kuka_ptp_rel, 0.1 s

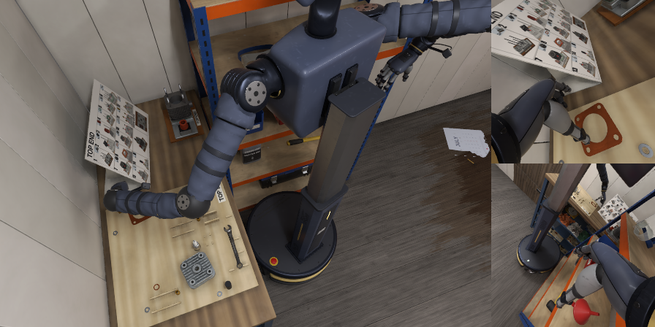R joints 72 143 -118 115 123 -70 -132, 17 -466 242, 0 0 -100, 13 99 0, 96, tips 15 -12 123, 21 106 124, 4 106 125, -13 107 122, -28 104 102. L joints -28 47 27 67 93 -47 -64, 309 630 59, 2 -1 -100, -99 13 -2, 71, tips 15 12 123, 15 -105 124, 6 -43 76, -10 -40 68, -21 -38 63. Torso joints 931. Base. Camera -428 561 1135, 46 -30 -83, -59 -81 -4

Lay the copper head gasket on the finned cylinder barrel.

L: PTP_REL {A1 -0.10, A2 -0.16, A3 -0.06, A4 0.22, A5 -0.13, A6 0.17, A7 0.11}
L: GRIP(62.9)
L: SET_thumb({thumb_x 0.0, thumb_y -8.4, thumb_z 1.0})
L: SET_index({index_x -0.7, index_y 10.0, index_z 1.5})
L: SET_ring({ring_x 0.0, ring_y -0.2, ring_z -1.5})
L: SET_little({little_x -0.1, little_y -1.3, little_z -3.2})
